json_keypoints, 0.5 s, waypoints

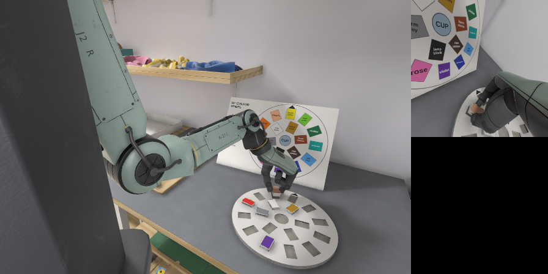R 345 -462 41, 1 0 -100, -25 -97 0, 9, tips 19 36 149, 21 75 151, 8 54 76, -13 51 67. Base. Camera -204 -163 484, 91 -10 -40, -11 -99 0
{"arm": {"points": [344.7, -461.9, 161.1, 349.0, -447.7, 41.1, 341.6, -475.8, 41.1], "thumb": [19.3, 36.5, 148.7], "index": [20.8, 74.7, 150.6], "middle": [8.4, 54.3, 75.5], "ring": [-13.3, 51.0, 67.5]}, "base": [0.0, 0.0, 0.000]}

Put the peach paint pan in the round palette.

{"arm": {"points": [346.6, -461.2, 153.8, 348.9, -451.7, 33.8, 343.1, -470.8, 33.8], "thumb": [19.3, 38.4, 148.7], "index": [20.8, 72.7, 150.6], "middle": [8.3, 54.1, 76.2], "ring": [-13.3, 51.1, 67.4]}}
